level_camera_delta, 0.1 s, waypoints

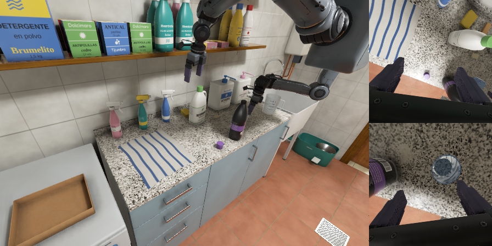R 485 519 1038, -14 99 6, 41 0 91, 94. L 56 245 843, -8 98 19, 60 -10 79, 94. Base. Camera 1513, 3 53 85, 100 -5 0

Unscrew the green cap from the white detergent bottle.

R486474530519496512500 L516532532517507515500
